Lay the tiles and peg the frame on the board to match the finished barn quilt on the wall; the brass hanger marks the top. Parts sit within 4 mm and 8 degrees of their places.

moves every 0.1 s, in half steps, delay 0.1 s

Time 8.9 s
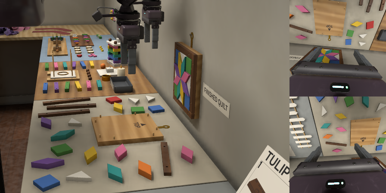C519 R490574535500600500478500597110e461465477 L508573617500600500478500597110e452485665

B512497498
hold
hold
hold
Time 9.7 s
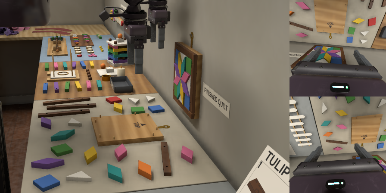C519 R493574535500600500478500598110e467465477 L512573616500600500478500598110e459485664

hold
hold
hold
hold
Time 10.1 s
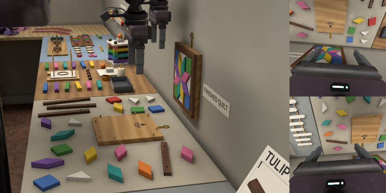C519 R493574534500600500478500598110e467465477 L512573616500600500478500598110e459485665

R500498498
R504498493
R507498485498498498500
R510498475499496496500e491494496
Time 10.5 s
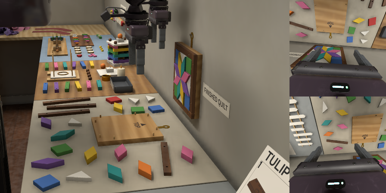C519 R495574533500600500478500597110e466465476 L513573616500600500478500598110e459485664

R511496468497496495500e487492493
R513496462497494493500e484496488
R516496456497494493500e479496483
R517496451497494493500e477496485
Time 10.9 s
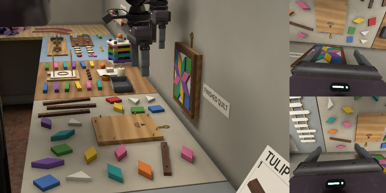C519 R498574525504600498474502597110e463465473 L512573616500600500478500598110e459485665

R514498444497492493500e473500482
R513498441495490493500e472502477
R509500439495488495500e470504477
R506504438497488495500e468506477
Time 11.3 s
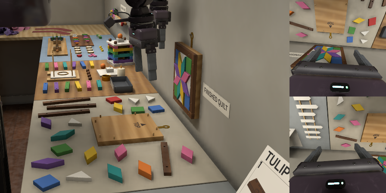C519 R502574513509600497468506594110e455465467 L512573616500600500478500598110e459485665

R502508437497486495500e465510472
R495510438497484495500e463514471
R491516441497482497500e465520472
R485522448498480498500e465528472
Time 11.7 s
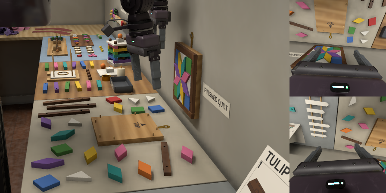C519 R502576499512599497457508590110e446467460 L512573616500600500478500598110e459485665

R481528455498478500500e469532473
R477534464500474500500e473538476
R473540474500472500500e473544474
R471544483502470500500e478550477
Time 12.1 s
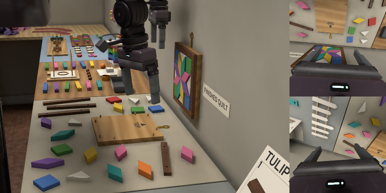C519 R498584490513599499442508581110e438474454 L512573616500600500478500598110e459485665

R471548494502466502500e484554478
R471552504502462502500e490560481
R470554516502458502500e495560485
R470552524502456502500e499560487
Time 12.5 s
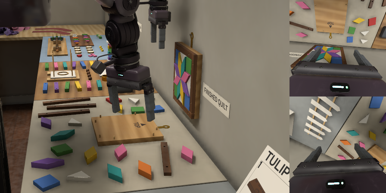C519 R493595489511599504422506562110e434484450 L512573616500600500478500598110e459485665

R471550530502454502500e502558490
R471550537502452500500e511554496
R473548539502450500500e518546500
R475544540502450500500e520546502 Le503502497
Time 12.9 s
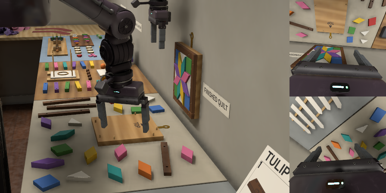C519 R487607496507599509405504530110e434496448 L512573616500600500478500598110e459485665

R477540540500448500500
R479534538498448500500
R474534533496450499500
R479530528496450499500e529528508
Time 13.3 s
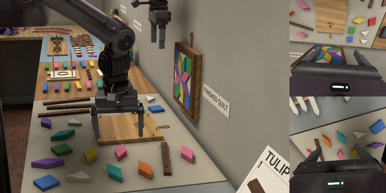C519 R482617505503599511401504486110e440506449 L513573616500600500478500598110e459485665

R482524525496450499500e532522511
R487520520497452497500e536512514
R489518514495456497500
R490516510494460499500
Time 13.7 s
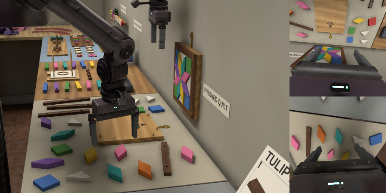C519 R479621509501600508411504455110e445508451 L512573616500600500478500598110e459485665

R486514507494462501500e530506513
R491510502494466499500e528502514
R496508501495470497500e522500511
R494508499494476499500e519502508
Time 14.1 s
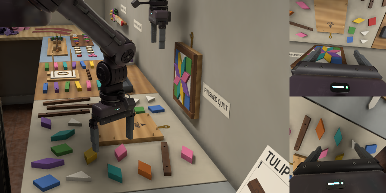C519 R478625510500600503429502430110e451509454 L512573616500600500478500598110e459485665

R496504499496480499500e518500510
R496502499496484499500
R498500498496488499500
R496500499498492500500
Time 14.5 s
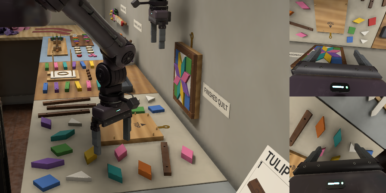C519 R478626509500600501437500422110e453509455 L512573616500600500478500598110e459485665

R498500502
hold
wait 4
R496496501
hold
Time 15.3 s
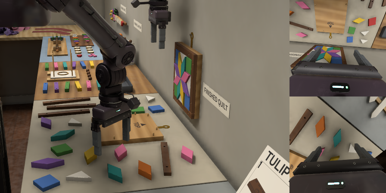C519 R478626509500600500439500420110e453509455 L512573616500600500478500598110e459485665

R498498502
hold
hold
R498518502500500500460 L484510500500510500460e498492500
R497538503500500500460 L466524499500520500460e495488503
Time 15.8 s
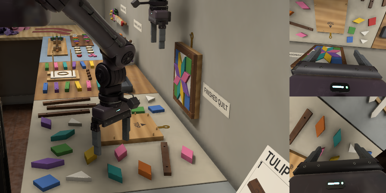C519 R478626509500600500439500421110e453509455 L512573616500600500479500598110e459485665

R497552503498500500460 L447536497500526500460e493500513
R499558504 L434546494500532500500e491512523
R499552504500500500460 L421556495498534500500e490518525
R498540502500500500474 L415562494498534500460e492532525
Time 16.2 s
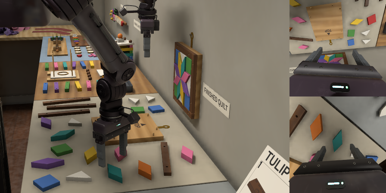C519 R478638509500600500439499421073e459514459 L500582615500600500501500600094e458484668

R498522502 L411564493500534500468e495540521
L411564493500534500500e497534516
L412562491500534500500
R498500500 L412562491500534500500
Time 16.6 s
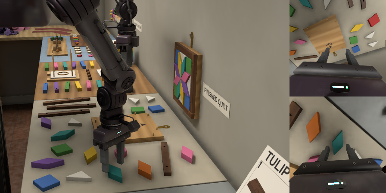C519 R478643510500600500439499421055e461517462 L481597613500600500527500596054e456491673

R498516502 L414564491500534500500
R498528502 L413564493500534500500
R500524502 L413564493500534500500e509538488
R500514502500500500478 L414564491500534500500e511544488
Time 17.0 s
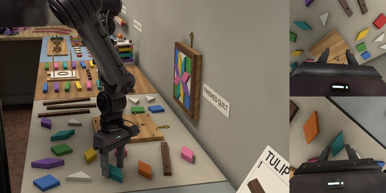C519 R478647510500600500439500421055e463519463 L463611611500600500551500586054e457500673

R498506500 L412562491498534500500e497566495
L411562493498534500500e485582503
L413564493500534500500e473596510
L413562493500534500500e460602514
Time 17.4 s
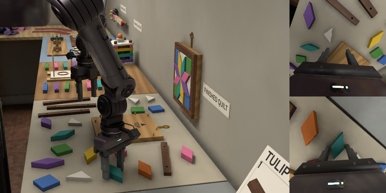C519 R478648509500600500439500421045e463520464 L444625609500600500572500569054e457514671

L413546493500534500500e459584509
L414528491500534498500e462568506
R498500502500500500494 L412512491500534498500e462558506
L414504491500534500500e464550504
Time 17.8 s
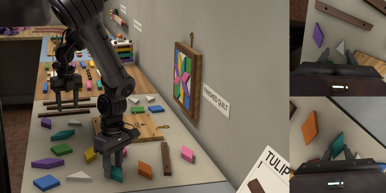C519 R478648510500600500439500421037e463520464 L425634607501600500588499548054e448533673

R498494502 L422506493500534500500e465544502
R498486502 L429512495500532500500e474536496
R500472502 L446516496500528500500e480526498
R499460504500498498500 L464516496500522500500e481520502
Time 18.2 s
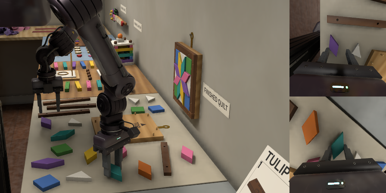C519 R477646510500600500439500421037e463519464 L409636605500600500597500525054e441543673

R496452518500492498500 L480510500e489510504
R494452538500484500500 L492506500e498502502
R493462562500478502500 L498502502498500500500e502496502
R493474580500474500500e550506542
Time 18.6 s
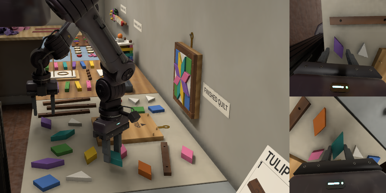C519 R477637515500600500446500416037e462515461 L405639605500600500598500518054e438546673

R490486594498472500500e562518561
R488494602498472500500e564528573
R485500605500474500500e562530583
R485500605502474500500
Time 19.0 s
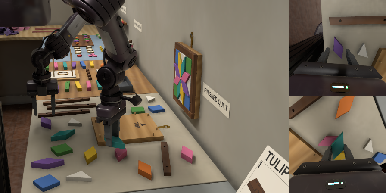C519 R475634536500600499465500406037e474519474 L405639605500600500598500518054e438546673

R487498606500472500500
R487498606500472500500
R487498606500474500500
R487498606500472500500
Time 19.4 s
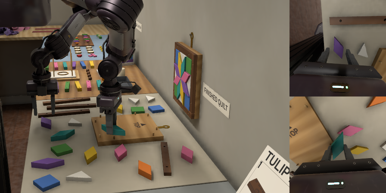C519 R473634559500600500485500401037e484526494 L405639605500600499598500518054e438546673

R487498604500472500500e518514606
R486500601500474500500e510510605
R487500595502474498500e501508597
R490500584502474498500
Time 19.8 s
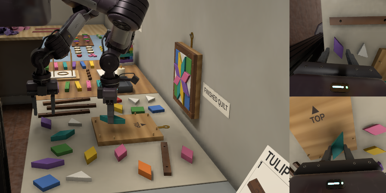C519 R470635582500600500506500400037e488529517 L405639605500600499598500518054e438546673

R493506562500476500500
R493512539500482500500
R496510520500490500500
R499504506
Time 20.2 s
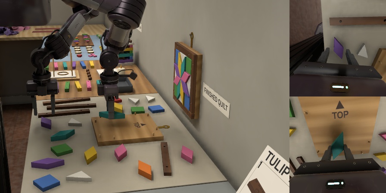C519 R469636595500600499522499402037e487531532 L405639605500600499598500518054e438546673

hold
R498500498
hold
hold
hold
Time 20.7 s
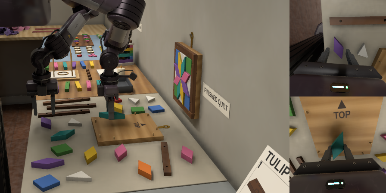C519 R469637595500600500523500403037e486531533 L405639605500600499598500518054e438546673

hold
R501498496
L497498495
hold
L498500498
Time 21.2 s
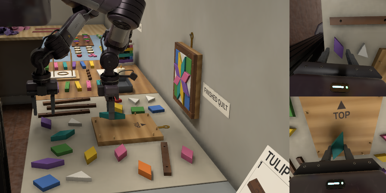C519 R469637595500600500523500403037e487531533 L405638605500600499598500518054e438546673

R498500498
hold
R498504498
R499512496
R499520496
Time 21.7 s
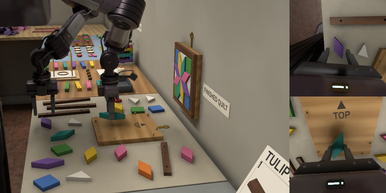C519 R469637595500600499522499403037e487532533 L405639605500600499598500518054e438546673

R498524498
R498522500502500500500
R498514498
R498508498
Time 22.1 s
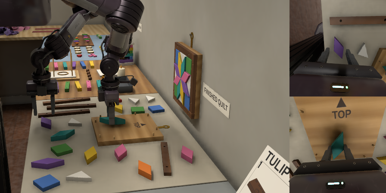C519 R469642595500600500523500403037e485534534 L405639605500600499598500518054e438546673

hold
R498500500500500500510
R498500500500500500507
hold
hold
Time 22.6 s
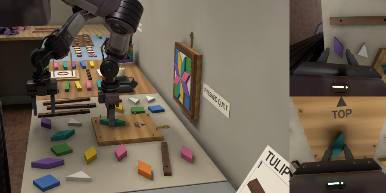C519 R469644595500600500522500403037e485535534 L405639605500600499598500518054e438546673

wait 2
R498500498
hold
R498496498
R498492500
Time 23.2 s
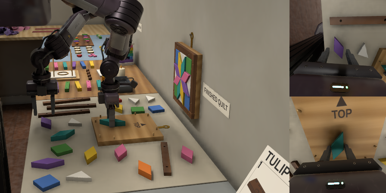C519 R469644595500600500522500403044e485535534 L405639605500600499598500518054e438546673

R498482500
R498468498
R502462490500496498510
R506462475500486498500
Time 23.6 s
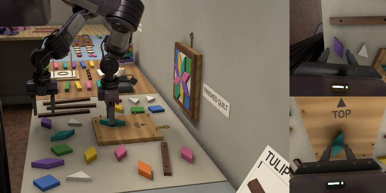C519 R469640595500600500522500403044e486533533 L405639605500600499598500518054e438546673

R509470459500474500500
R513486441500468502500
R516498428500466500500
R518500418500464500500
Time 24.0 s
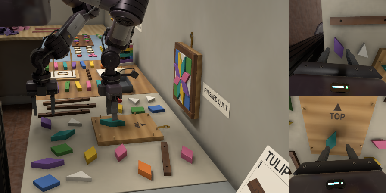C519 R471634587500600500539500408054e489527525 L405639605500600499598500518054e438546673

R519500412500462500500e508464434
R521500413500464500500
R519498412500464500500
R519498412500464500500e485482419
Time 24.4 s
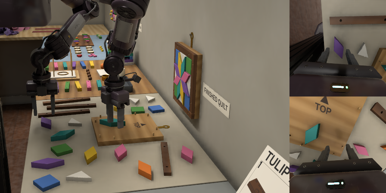C519 R476634568500600500563500422054e491520510 L405639605500600499598500518054e438546673

R518502418500464500500e476496415
R517510424500464500500e470506424
R516514438500466500500e471510438
R510516455498472500500e478512460
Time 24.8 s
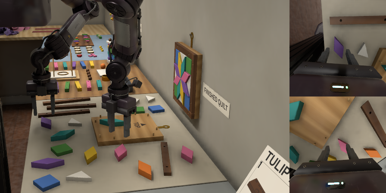C519 R481636548500600500583500445054e484518489 L405638605500600499598500518054e438546673

R506514475498482498500
R500508490500492500500
R498502498500498500500
hold
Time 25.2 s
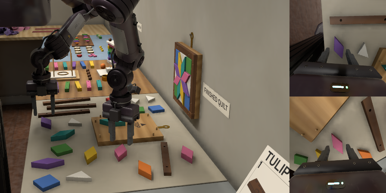C519 R482638543500600500589500455054e483519486 L405639605500600499598500518054e438546673

hold
hold
hold
R497498503
hold
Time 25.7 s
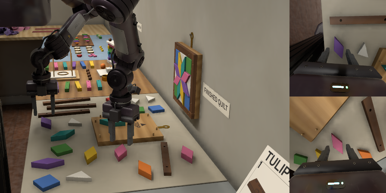C519 R482638543500600500589500455054e483519486 L405639605500600499598500518054e438546673

hold
hold
R498516500
R500532500
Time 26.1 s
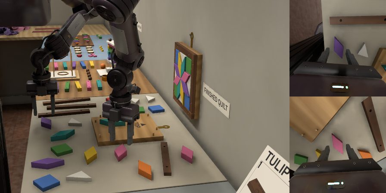C519 R482639543500600500589500455054e483519486 L405639605500600499598500518054e438546673

R498538500
R498536500
R498526502
R500514500500498500478
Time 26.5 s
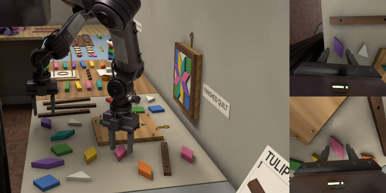C519 R482647543500600500589500455054e483524489 L405639605500600499598500518054e438546673

R498506500
hold
hold
hold
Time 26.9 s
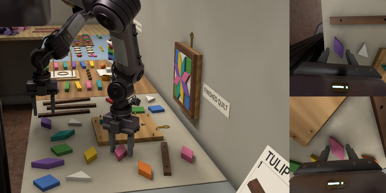C519 R482648543500600500590500456049e483525490 L405639605500600499598500518054e438546673

hold
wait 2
R498498502500502500494
R498494502
R498488500
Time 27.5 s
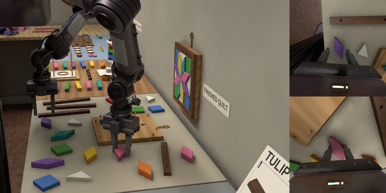C519 R482648543500600500589500455037e483525490 L405639605500600499598500518054e438546673

R500472500
R497458503500498498500
R496452518500492500500
R494452538500484500500
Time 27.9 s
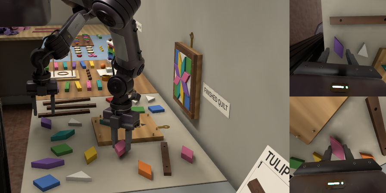C519 R482643543500600500589500455037e483522488 L405639605500600499598500518054e438546673

R491462559498476500500
R489476579498472500500
R490488594500472500500e530504588
R488494602500472500500
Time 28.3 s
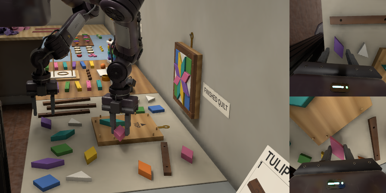C519 R481635556500600500596500471037e487520497 L405639605500600499598500518054e438546673

R485498605500472500500
R483498605500472500500
R485498603500472500500
R486498601502472500500
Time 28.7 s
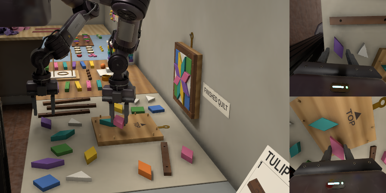C519 R478634578500600500600500492037e491523519 L405639605500600499598500518054e438546673

R488500594502470498500
R488500581500472498500
R491506561500476500500
R493512541500482500500
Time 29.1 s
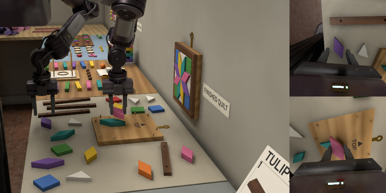C519 R476635599500600500599500514037e488525539 L405639605500600499598500518054e438546673

R498510520502490500500
R499504506
R500502498
hold
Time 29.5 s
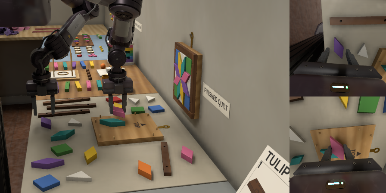C519 R475637606500600500597500523037e486526545 L405639605500600499598500518054e438546673

hold
hold
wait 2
R499498494
hold
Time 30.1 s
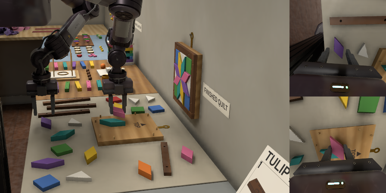C519 R475637606500600500597500523037e486526545 L405639605500600499598500518054e438546673

hold
hold
R498508498 L502514498e489504504
R498518498 L507532497502498500500e479512510
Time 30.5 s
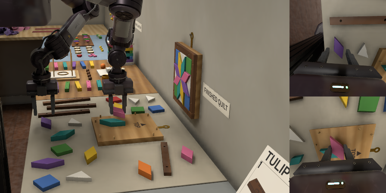C519 R475637605500600500597500522037e486526544 L405639605500600499598500518054e438546673

R498524498 L504538499e476514509
R498524498 L500536498500498498500e480510508
R499518496 L498526498e489506504
R499512496 L498514498500500500478
